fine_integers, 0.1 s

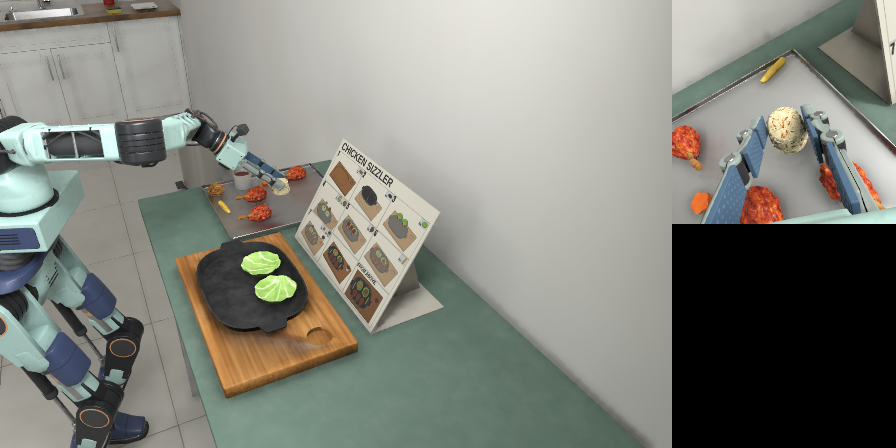R 620 224 101, 78 2 -63, 2 -100 0, 44. Base. Camera 697 -1158 807, 6 85 -53, 100 -7 -1
62035,22441,10107,-28200,-289,-13518,4353,0,0,0

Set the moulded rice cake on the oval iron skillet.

61387,17334,10907,-28234,-271,-13510,4308,3,-3,1
